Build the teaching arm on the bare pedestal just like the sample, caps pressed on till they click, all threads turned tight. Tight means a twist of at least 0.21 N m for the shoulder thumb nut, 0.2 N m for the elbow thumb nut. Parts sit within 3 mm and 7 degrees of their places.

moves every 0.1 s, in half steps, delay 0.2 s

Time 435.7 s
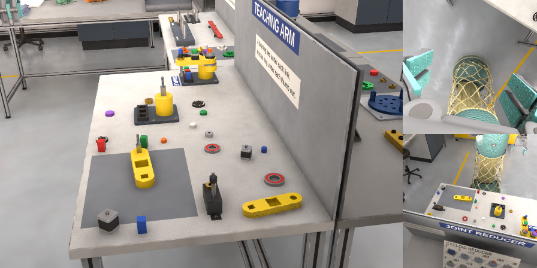C528 R350578596500600499531499405112e338459493

hold
B504500498
B515500492
B528500485
B541499478
B550499472
B556498471
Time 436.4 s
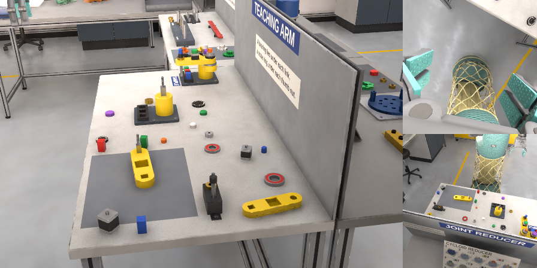C528 R364578595500600499527499404112e348459493

B558498470
B556499472
B550499475
B541499478
B528499485
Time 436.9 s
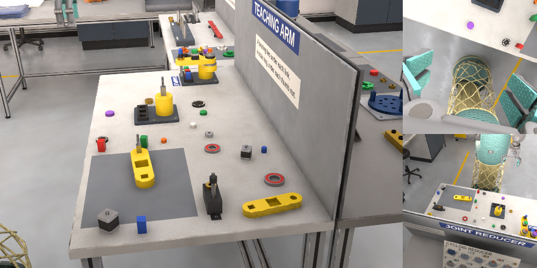C528 R399578590500600499517499401112e369459490

B514500493
hold
hold
hold
hold
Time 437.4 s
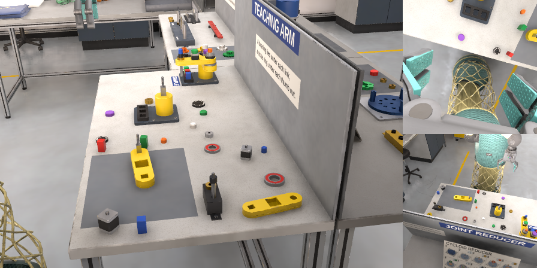C528 R410578587500600499513499401112e380459487

hold
hold
R503512480
R510530457500502500485
R514560433500504500500
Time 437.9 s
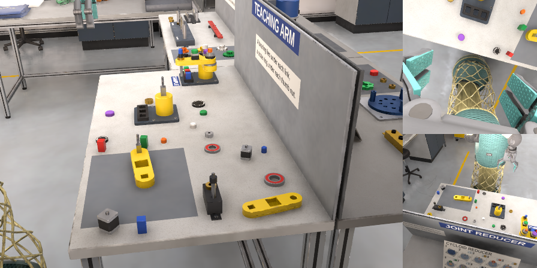C528 R411579585500600499513499401112e380459486

R518586420500506500462e521512475
R518602418500508500500e528516483
R518606420500510500460e528516497
R517606422499512498500e527516507
R515608421499512498475e529520516
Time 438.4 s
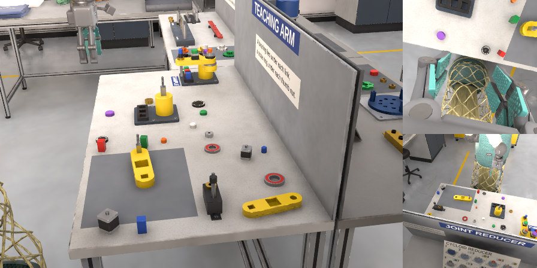C528 R415600566499600500508500400067e385462481

R515608421500510500500
R517606424500508500500
R517602430499508498500
R512594439499506498500e534534542
R507570458e530530533
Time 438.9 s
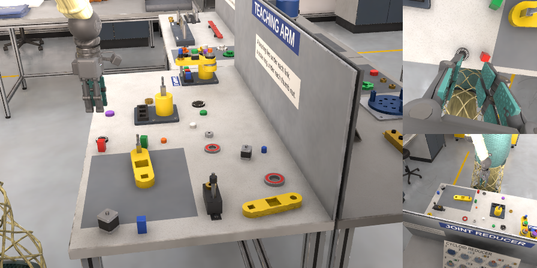C528 R420632543500600500497500400034e396470488

R504544476e517520529
R502520492e505510520
Re499502510
hold
hold
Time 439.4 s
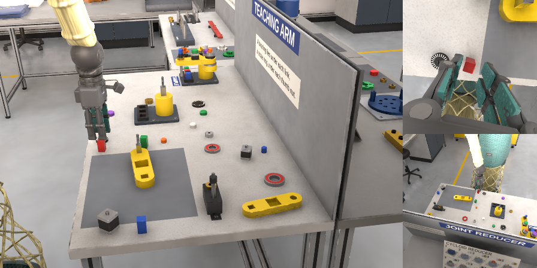C528 R421643537500600500496500400034e401475493

R500500500
hold
R500506500
R500516500499502502500
R501528502
R501536502
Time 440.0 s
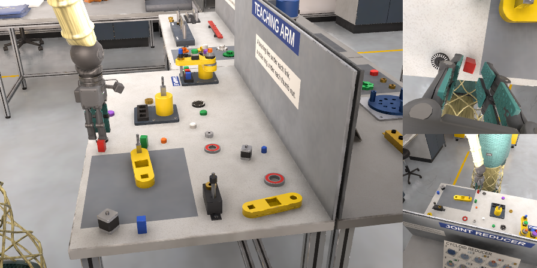C528 R421644537500600499496499400034e402476494

R500534500
R498524499
R498514499
hold
hold
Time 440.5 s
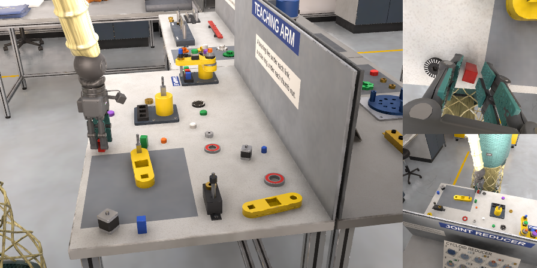C528 R421652537499600499495499400034e405481501

hold
R500500500500500500478
hold
hold
hold
R499496502
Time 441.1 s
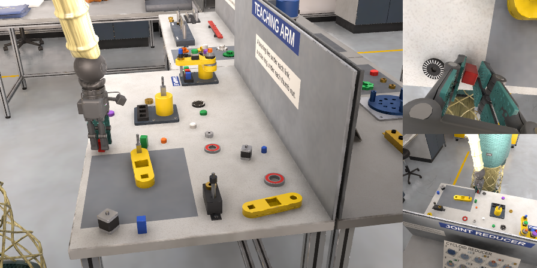C528 R422652537500600499495499400019e405481501

R499490502
R507482519
R519476551500498500500
R530472581500492500500
R539472600500488500500e518518503
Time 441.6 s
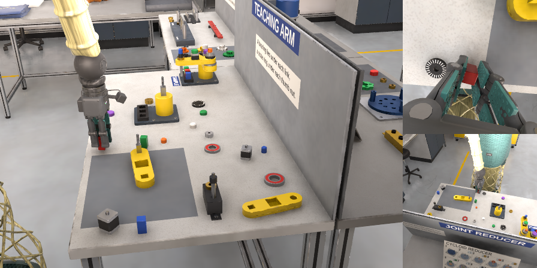C528 R423650540500600499495499400019e405480500

R543474609500488500500e522528510
R544476612502486499500e524532519
R544480613502486499500e523536529
R544484613502486499500e523540537
R541492609501488498500e521544545
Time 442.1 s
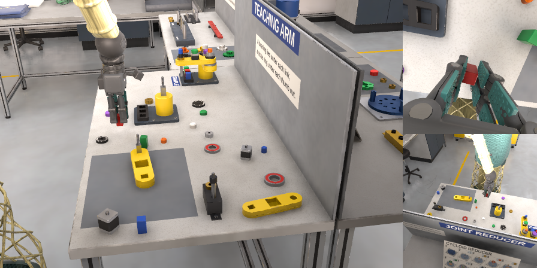C528 R434642568500600499507499400019e410488504

R538502597501490498500e520546547
R528514574e516542542
R516520542e511530530
R508518517e506516516
Re503506505
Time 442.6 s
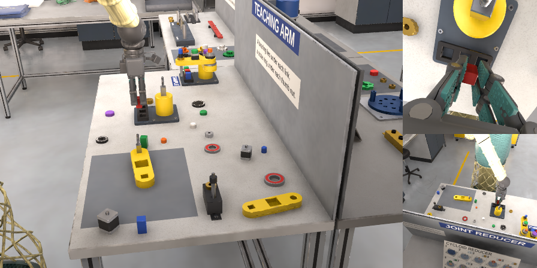C528 R444643594500600499515499401019e416499516

hold
hold
hold
R500502500
R500508500500498500500
R500510500
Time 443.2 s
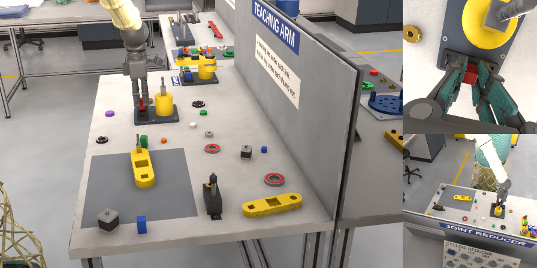C528 R444645595501600499515499401019e416500516

R500510500
R498510499
R498512499
R500512500
R498516499
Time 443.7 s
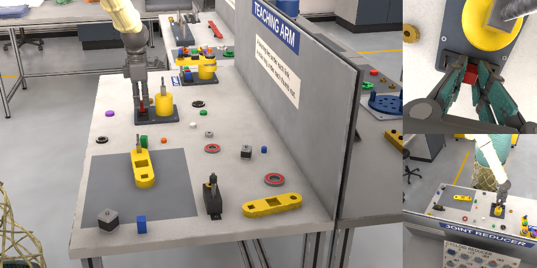C528 R444647595501600499516499401019e417502517

R498514499
R498508499
hold
hold
R498500499499500502510
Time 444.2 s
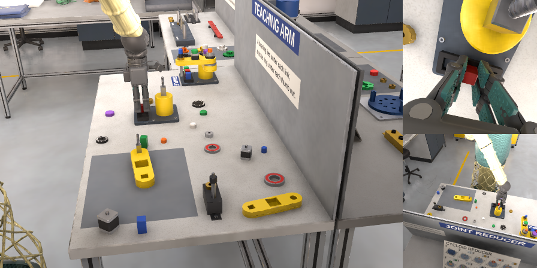C528 R444650595501600499516499401019e417503519

R498500499499500502507
hold
hold
hold
hold
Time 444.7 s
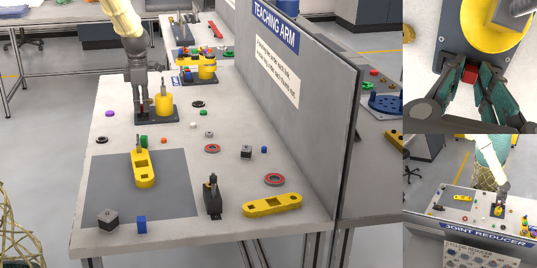C528 R444650595500600499516499401026e417504518

R500488500
R501474498
R502466486500496500500
R504464470500488500503
R511468443500466500500
R514474417500444500500e525488399
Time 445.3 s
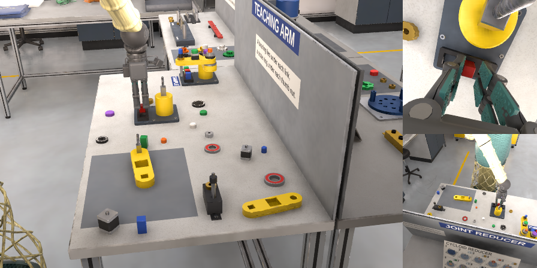C528 R445644592500600499520499402028e416499513

R515484413500434500500e530502390
R515490421500430500503
R511492428500428500500
R511490428500430500500
R512492425498430499500e519520401
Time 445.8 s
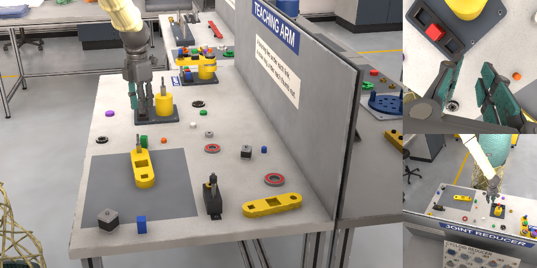C528 R448639570501600500573500432032e423499486

R513498421498430499500
R514508417500436500500
R513514421500448500500e507524415
R508520446498470499500e507522450
R505522474498490499500
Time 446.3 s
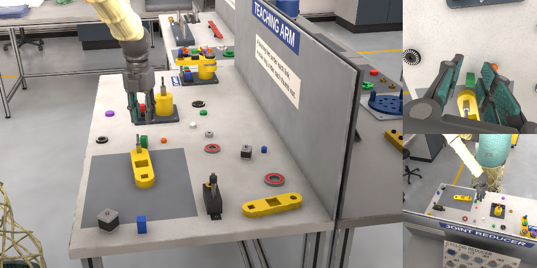C528 R452640548500600501599500486032e426505459

R502516492
R500504500
hold
hold
hold
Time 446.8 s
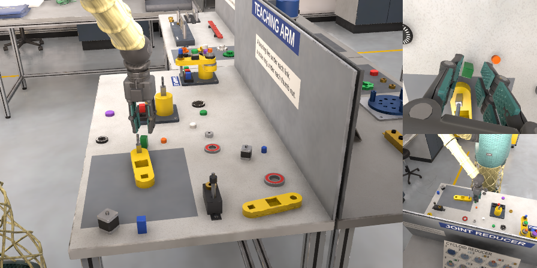C528 R453643544501600500600499491032e427507457

hold
hold
R499498502
hold
R499500502
hold
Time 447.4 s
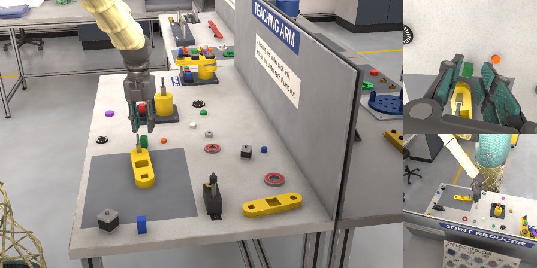C528 R453643545501600500600499491032e427507457

hold
R499512502499498502500
R498524501499496502500
R498534501
R499538502
R500532500
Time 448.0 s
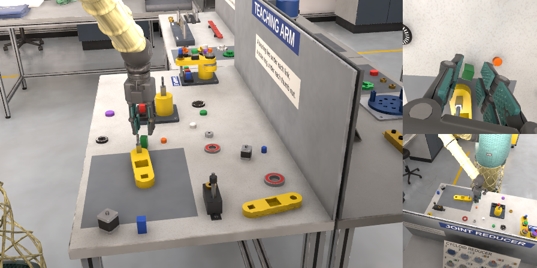C528 R453646545500600500600500492032e429509459

R500520500e507514504
R500508500
hold
hold
hold
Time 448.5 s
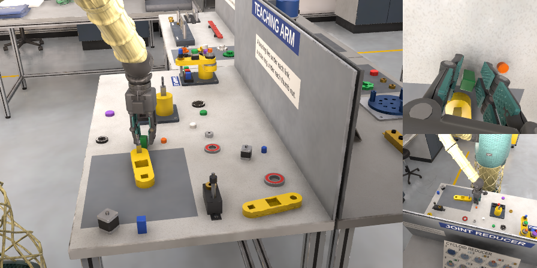C528 R453652545500600500600500492032e430512460

R500500500498500499480
hold
hold
hold
R499494502
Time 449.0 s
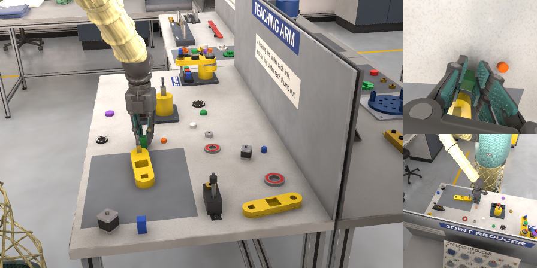C528 R453652545500600499600500492019e430512461

R498488506500500500493
R495476526500498500500
R490464559500496500500e498490531
R487458586500492500500e499490548
R484458597500490500500e500492560
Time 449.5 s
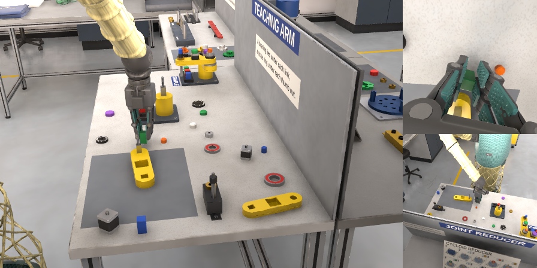C528 R452647551500600499600500494019e430510464

R483458601500488500500e499496566
R482462603502486501500e498500568
R482466605502486501500e499504570
R482470605500488500500e499508572
R484482605500488500500e499516579
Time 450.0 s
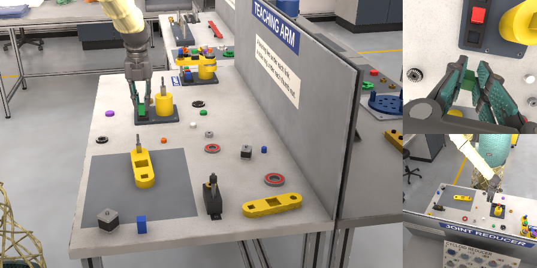C528 R447637579500600499600500506019e429509483

R484496605502488501500e498524582
R485518593502490501500e500530577
R488544567502494499500e505540564
R493552540502496499500
R498540514
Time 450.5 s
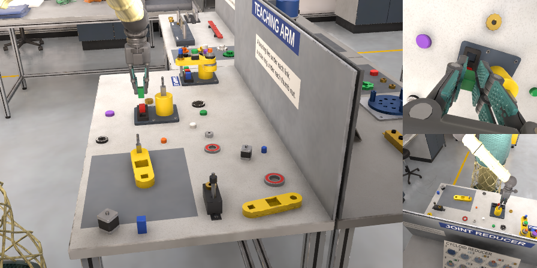C528 R443639605499600499599501515019e430517504

R500522500
R501506498
hold
hold
hold
hold
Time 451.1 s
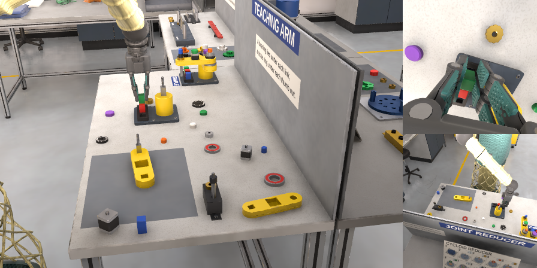C528 R442645607500600500599500516019e430520507

R501500498
R501500498
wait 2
R499502498
R499506498
R498510499
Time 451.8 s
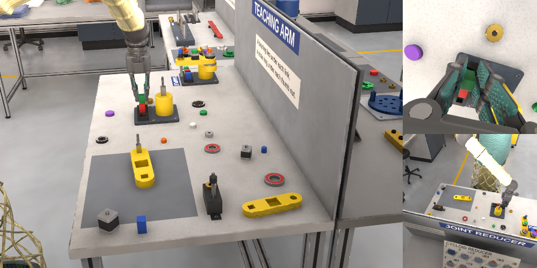C528 R443645607500600500599500516019e430520507

R498512499
R500512500
R500510500
R500510500
R500512500
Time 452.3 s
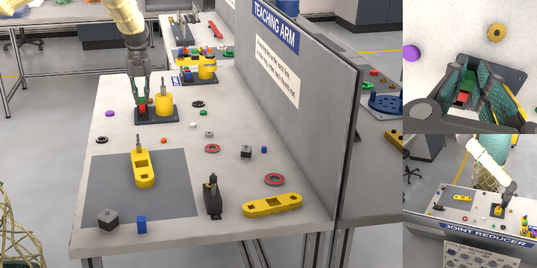C528 R442648607500600500599500516019e431521508

R498512499
R498510499
hold
hold
R501502498500500500510
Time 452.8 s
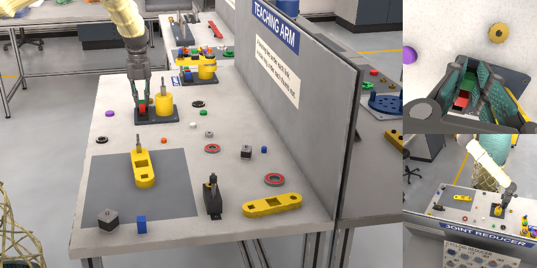C528 R442650607500600500599500516019e431522509

R501502498500500500508
hold
hold
hold
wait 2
R499484502e500496494
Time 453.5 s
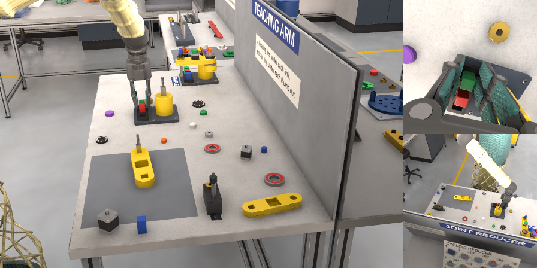C528 R443650606500600500599500516027e431523509

R499468498e497486487
R500454484e497474472
R504448462
R510454424
R515464390500498500500e499460398
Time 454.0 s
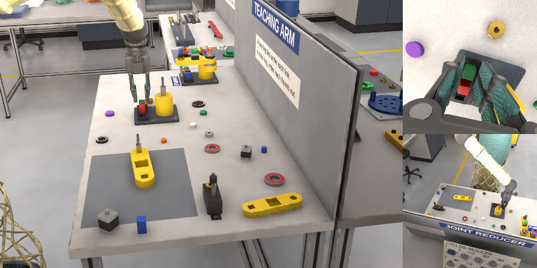C528 R443643604500600500599500516027e430519505

R516472372e499468382
R518480366498496501503e496472379
R518484366e491478379
R518490366498496501500e488484378
R518492366500494500500e483488379
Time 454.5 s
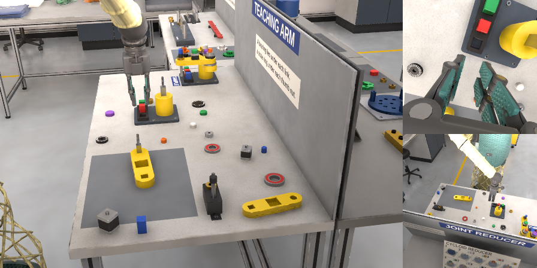C528 R447634569500600500598500518030e429508471

R518494364498494499500e477492380
R518494366498496501500e472496382
R517496368498496501500e468502381
R518496366498494499503e462504382
R518498364e457508385
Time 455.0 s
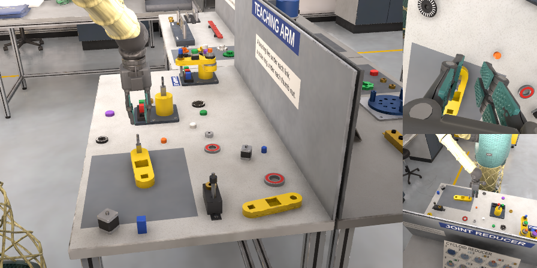C528 R452632536500600500597500522030e424506444

R518500364498496499500e452514385
R518502366498494499500e449520391
R518504366498494501500e444522394
R518504364e441526399
R518508366498496499500e439530405
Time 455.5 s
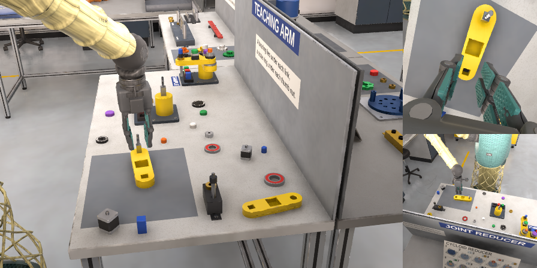C528 R457632495500600500596500528033e408510405

R518510366e436534408
R518514366498496499500e436538414
R519518368e440542424
R517526378e449542436
R514532396e461540452
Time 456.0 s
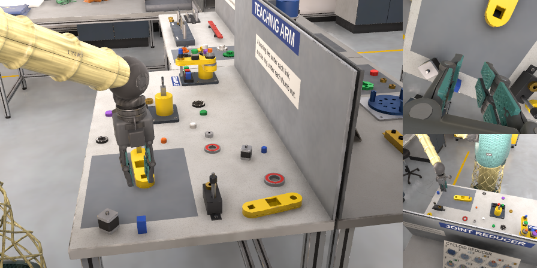C528 R462635459500600501595500531033e390521380

R510534434e480528474
R506528471496500499500e500516494
R502516492
hold
hold
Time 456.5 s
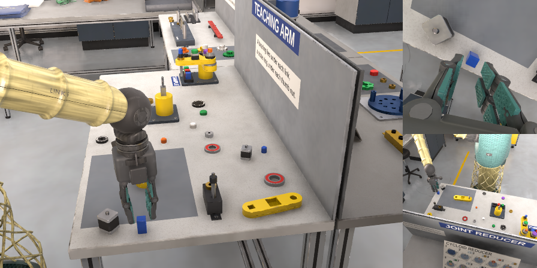C528 R464643443500600499595500531033e385528373

R500498500
hold
hold
R499498502
R499498504
hold
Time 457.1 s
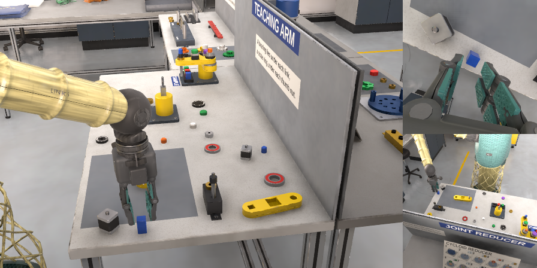C528 R464643443501600499595500531033e385528373

hold
hold
R499508502500512500500
R499520502502522501500
R499530502502522501500
R499534502500516500500
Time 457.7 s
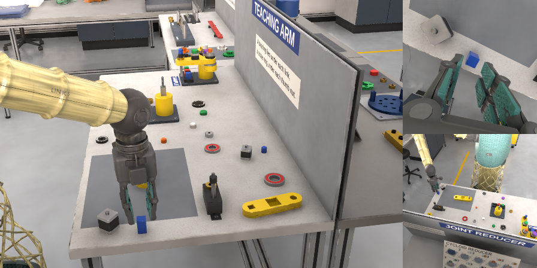C528 R464644443500600499597500525033e386528374

R498532499
R499524502500502500500
R499510502
hold
hold
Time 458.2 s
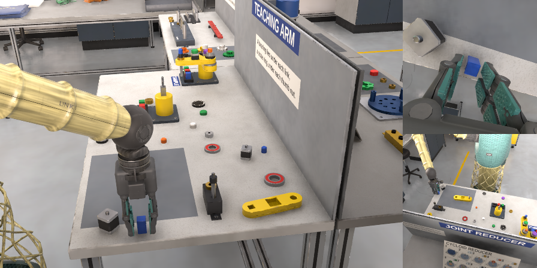C528 R464652443500600500599500516033e389529375

R499500502500500500479
hold
hold
R500498500
R500496500
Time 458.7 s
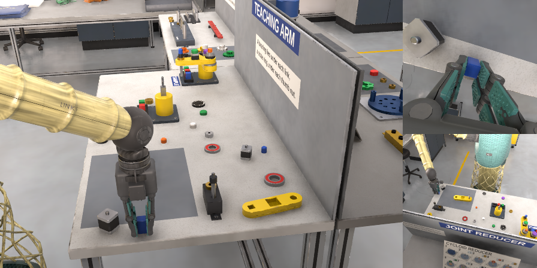C528 R464652443500600500599500516019e389529376

R499488502500500500493e493504494
R498476506
R496448522
R494426546
R489424580e514456531
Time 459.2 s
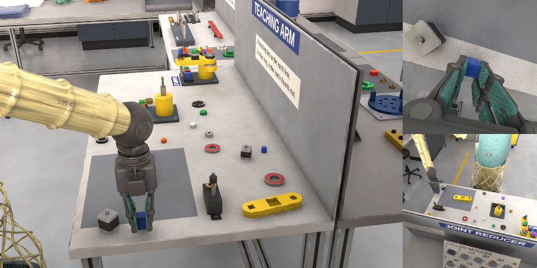C528 R464648444500600500599500516019e388529375

R485436608e532454548
R485454622e548452567
R486466627e554456577
R483474630e556460584
R483480632e557464588
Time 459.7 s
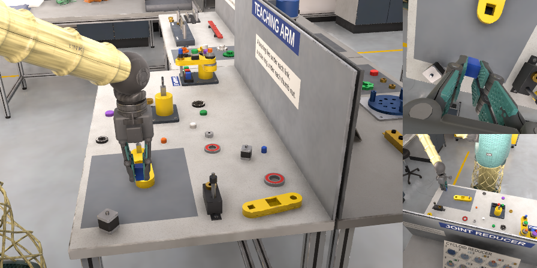C528 R460631473500600499599500516019e397514390

R483484632e555468594
R485488633e554474598
R484492635e553480603
R484498635e550484605
R485500633e547488610
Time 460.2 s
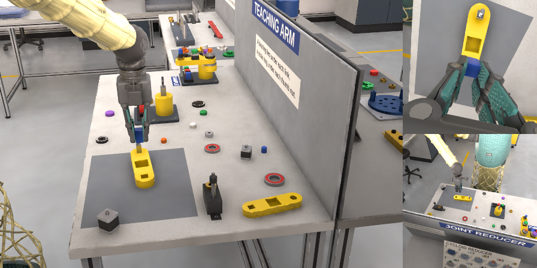C528 R456627506500600499599500516019e409506412

R485502633e542492611
R485506633e539498614
R483510632e535504615
R485514633e531510616
R485520633e528516618
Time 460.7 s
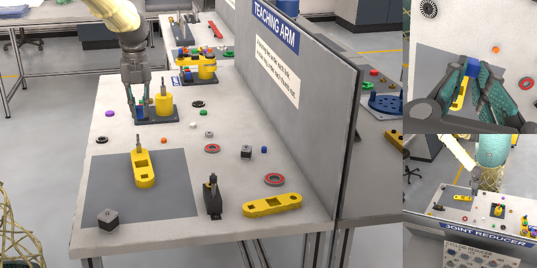C528 R451628545500600499599500516019e424503450

R486528629e526524619
R485536624e523532614
R489550603
R494558575
R497548541
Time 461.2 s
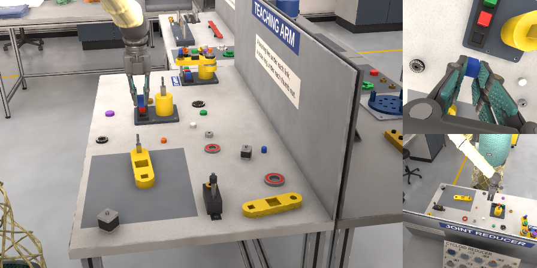C528 R447637579500600498599501516019e430510482

R500528515
R501512502
hold
hold
hold
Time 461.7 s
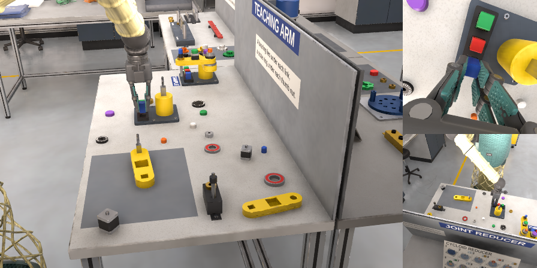C528 R446644584500600499599500516019e432515489

hold
hold
R501500498
hold
R499500498
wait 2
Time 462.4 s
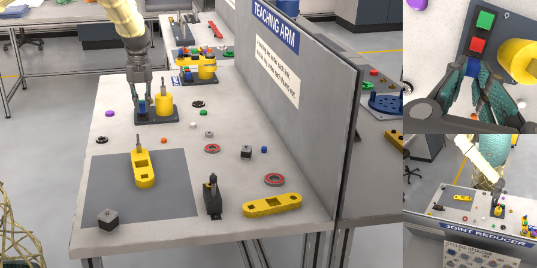C528 R446644584500600499599500516019e432514488

hold
R498504499
R499508498
R499510498
R498510499
R498510499
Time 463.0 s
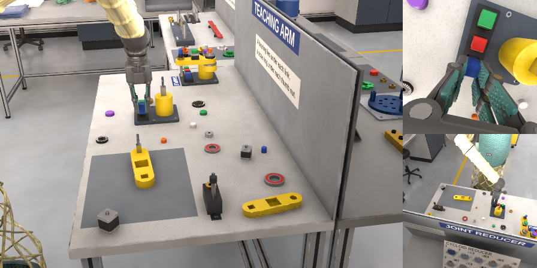C528 R446645583500600499599500516019e432515489

R500510500
R500510500
R498512499e506512500
R498514499
R498510499
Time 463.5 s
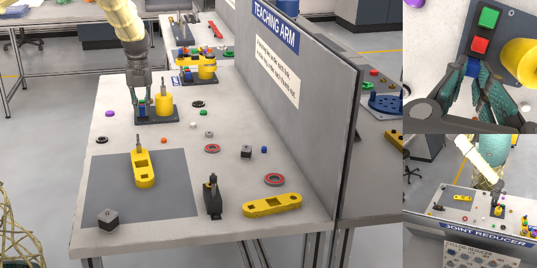C528 R446648583500600500599500515019e432517489

R498506499
hold
hold
R498500499500500500510
R498500499500500500508
